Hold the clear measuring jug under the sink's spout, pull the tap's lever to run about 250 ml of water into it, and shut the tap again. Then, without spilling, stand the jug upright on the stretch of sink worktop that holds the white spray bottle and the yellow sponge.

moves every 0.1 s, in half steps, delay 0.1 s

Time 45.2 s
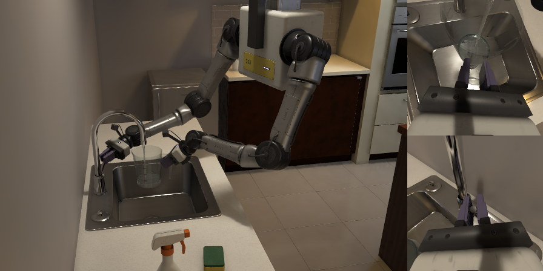C523 R398699649437528427422478559011e497661718 L464698639425564517523500597022e565663585

hold
hold
hold
hold
hold
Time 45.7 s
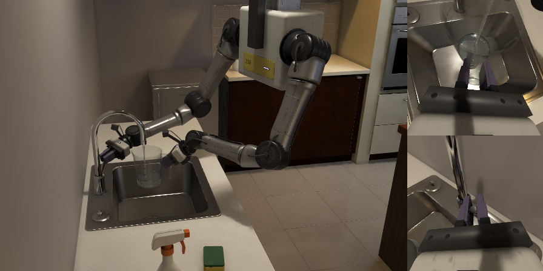C523 R398699649437528427422478559011e497661718 L464698639425564517523500597022e565663585

hold
hold
hold
hold
hold
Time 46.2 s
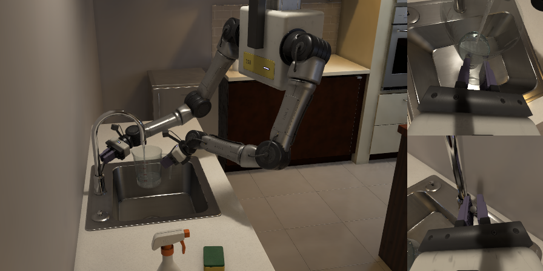C523 R398699649437528427422478559011e497661719 L464698639426564517523500597022e565663585

hold
hold
hold
hold
hold
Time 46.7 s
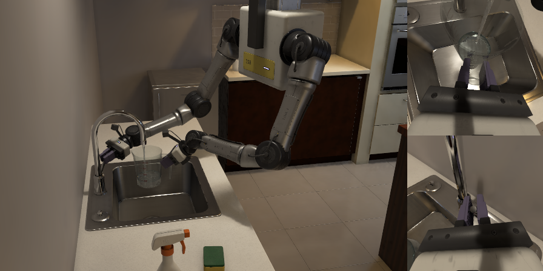C523 R398699649437528428422478559011e497661719 L464698639426564517523500597022e565663585

hold
hold
hold
hold
hold
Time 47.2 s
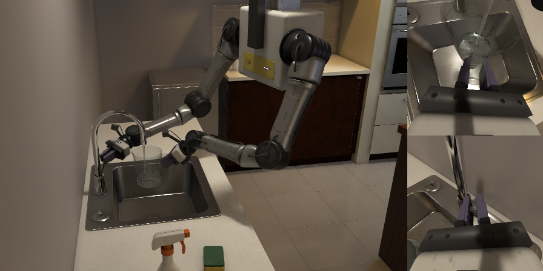C523 R398699649437528428422478559011e497661719 L464698639426565517523500597022e565663585

hold
hold
R491502508
R490502507503504500500
R487500508504504495500
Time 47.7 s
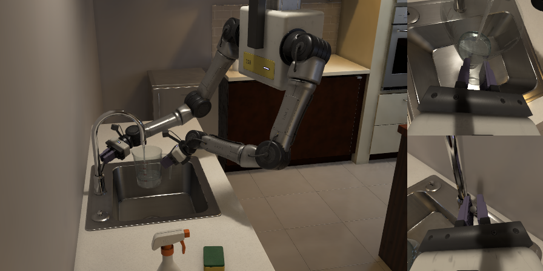C523 R398699649437528427422478559011e497661718 L464698639426565517523500597022e565663585

R479500505506502485500
R473498503509500474500e452472517
R469498502509500467500e454472501
R468500503511502466500
R468502503511502466500
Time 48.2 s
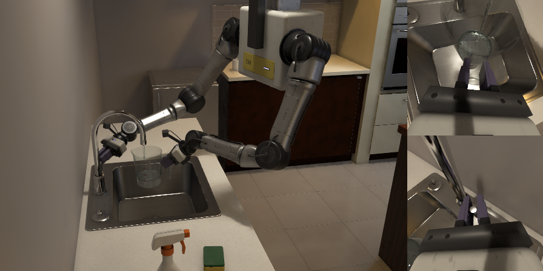C523 R395699648444543429419491558011e488657721 L464699639426565517523500597022e565663585

R468502503511502466500
R472502504508502476500
R479502505507502488500
R478500506
hold
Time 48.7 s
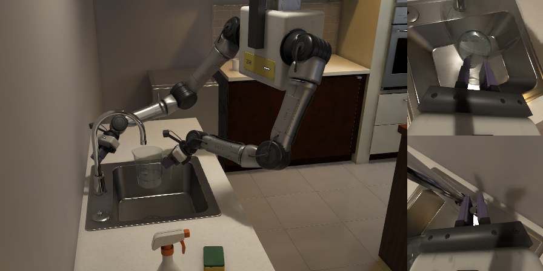C523 R391699648456560433419505558011e480650717 L465699639426565517523500597022e565663585

R478498506498504493500
hold
hold
R478498506498502493523
hold
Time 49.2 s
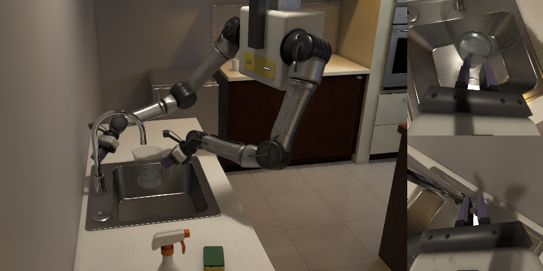C523 R391699648456560433419505558011e480650717 L465699639426565517523500597022e565663585

hold
hold
hold
R487498500498502496500
R497498498498502496504
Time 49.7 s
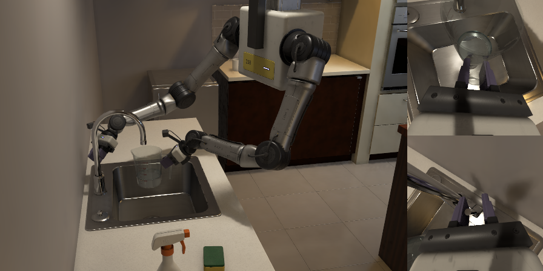C523 R389699649457561433419507559033e478650717 L464698640426564517523500597022e565663585

R508494509498500499500 L510496487
R519486524499500502505 L520492473
R533482542499500504500 L535490453e531492451
R542474551498500506503 L542486437e541488438
R546468556498500506500 L534488418500494503500
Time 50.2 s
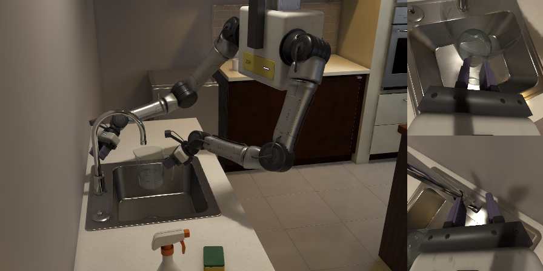C523 R392697653456560433420507559042e482652724 L468697634426564518523500597022e569663579

R548468556498502506500 L521494404500488503500
R552466561501502506500 L513498398499484502500
R554462565502504504500 L509498394499484502500
R556460566500504503500 L507498396500484503500
R557460567500504503500 L507498396500484503500e529478457
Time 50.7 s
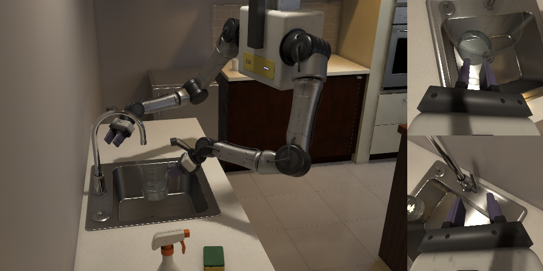C523 R406688669452558434421503561045e495654746 L474696610424565510513500599022e580659565

R555462563500504503500 L509498397500482503500e527478457
R552464558502504501500 L507498396500482503500e526480462
R540472547502504501500 L509498397499484502500
R528480533 L509498397499484502500
R512488517500502503500 L509498394498484503500
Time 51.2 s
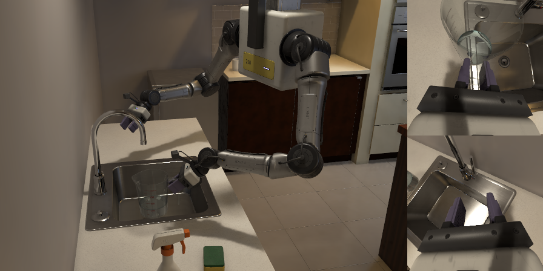C523 R420678685448558437423501564045e508650765 L476696582424565499498499600022e587653554

L509498394499484504500
R500500500500500500500 L509500400500484503500
L508500409499484502500
R500500500 L505510429499488502500
L506524452499492502500
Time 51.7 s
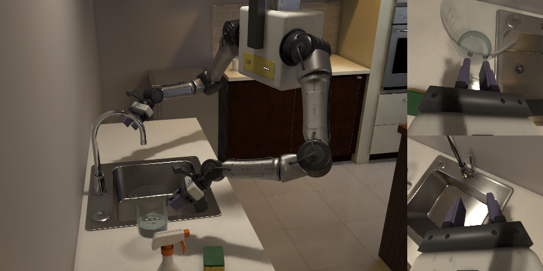C523 R421677687447557438424500565045e510649767 L479696556424564487483500599022e592648547

L505534474
L502538491
L498532499500500503500
L499522502
L500510500
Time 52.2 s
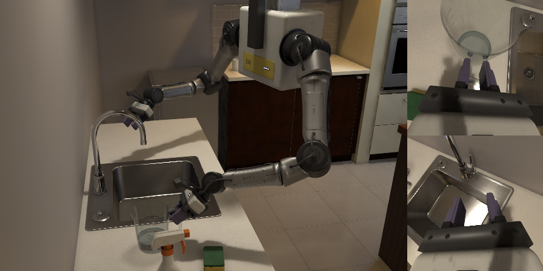C523 R422677687447557438424500565045e510649767 L479705549425564485480500598022e591650549

hold
hold
L500500500501500498528
hold
L500502500
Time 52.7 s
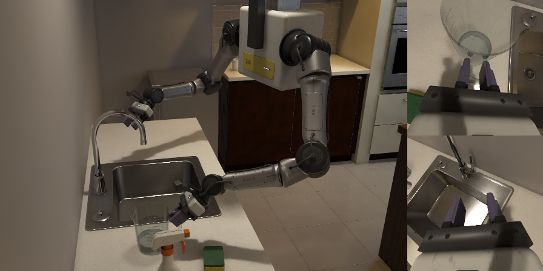C523 R422677687447557437424500565045e510649767 L479706549425564484480500598022e591650550

hold
hold
hold
L503500500500500500506
L513496502
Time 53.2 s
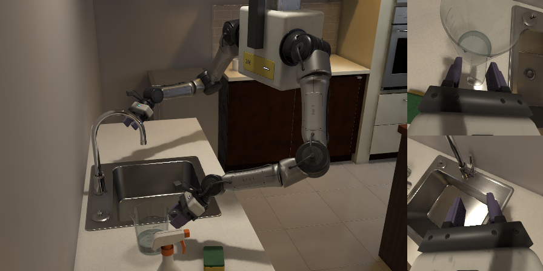C523 R422677687447557437424500565045e510649767 L479707549425564485480500598050e591650550

L531492505500500500507
L550484510e548490489
L560478512498500499504e558484486
L559460511
L552444511500500500504
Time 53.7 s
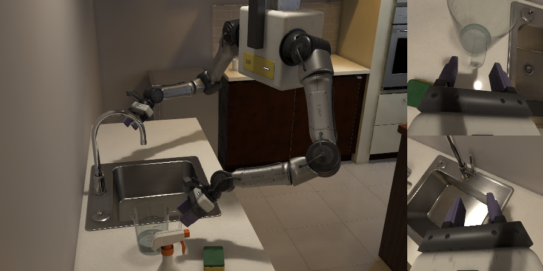C523 R422677687447557437424500564045e510649767 L489703551425564484480500598065e600648548

L540432507
L531428505
L521440505
L515458504
L509478502
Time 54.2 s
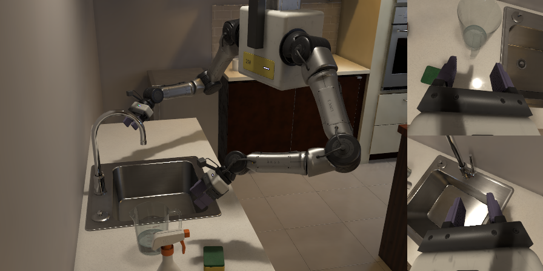C523 R422677687447557437424500564045e510649767 L499687553425565484479500598069e611640541

L504492501
hold
hold
hold
hold
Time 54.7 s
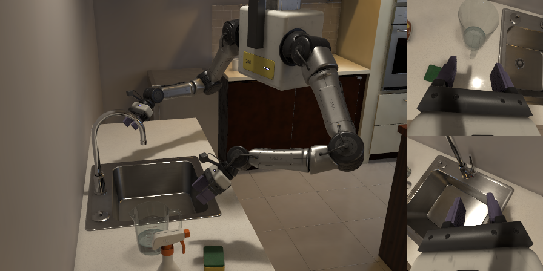C523 R422677687447557437424500565045e510649767 L500684553425564484479500598069e613639540

hold
hold
hold
hold
hold
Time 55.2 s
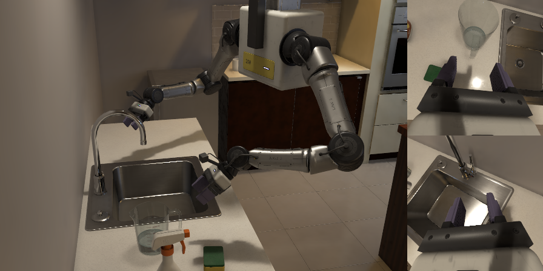C523 R422677687447557437424500565045e510649767 L500684553425564484480500598069e613639540

hold
hold
hold
hold
hold
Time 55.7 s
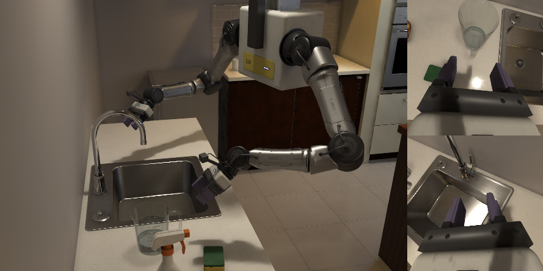C523 R422677687447557437424500565045e510649767 L500684553425564484480500598069e612639540

hold
hold
hold
hold
hold
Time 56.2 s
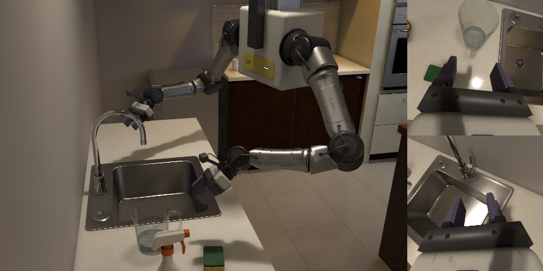C523 R422677687447557437424500565045e510649767 L500684553425564484480500598069e612639540

done
